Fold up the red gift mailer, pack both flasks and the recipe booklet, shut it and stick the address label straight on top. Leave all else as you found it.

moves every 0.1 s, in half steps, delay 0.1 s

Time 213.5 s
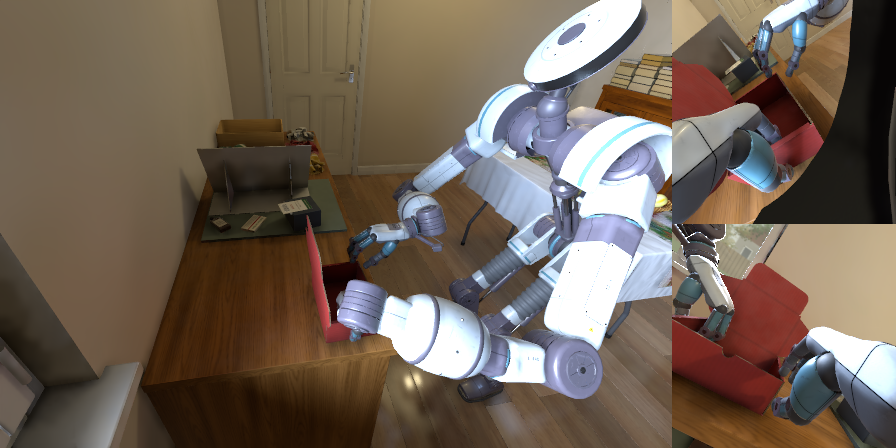C534 R524662441442580487421440484036t521531653i529590655m506585654e587670563 L516673384502600498522498402006t523454652i530428654m506428654e622650349

hold
Ri501492499
Ri500491499
hold
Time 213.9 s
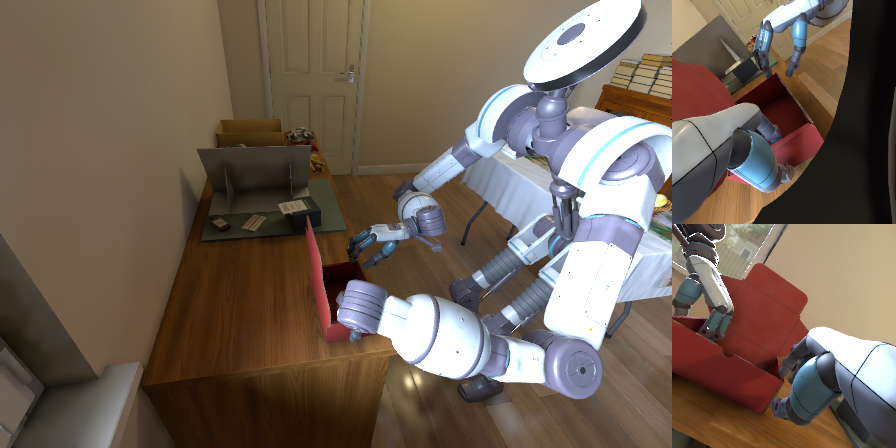C534 R524662442441580486422440484036t521531653i530589655m506585654e587670563 L516673384502600498522498402006t523454652i530428654m506428654e622650349

Ri500490499
Ri500489498
hold
Ri500488498
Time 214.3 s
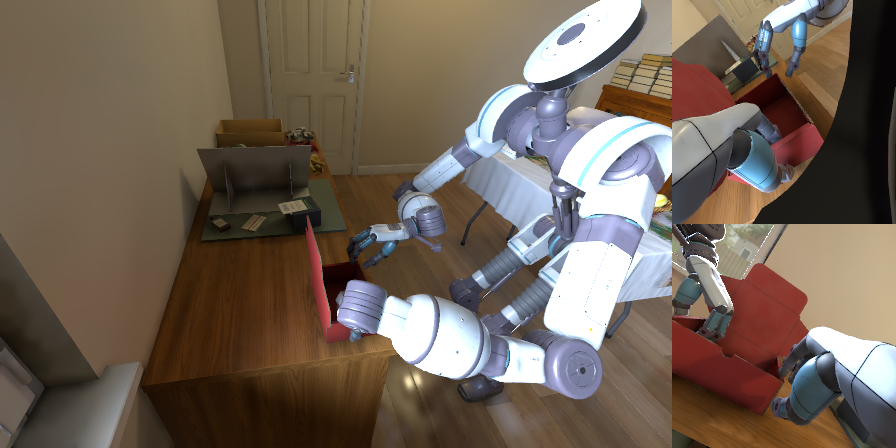C534 R524662442441580486422440484036t521531653i530588655m506585654e587670563 L516673384502600498522498402006t523454652i530428654m506428654e622650349

hold
Ri500488498
R500510500i499487498
R503488501
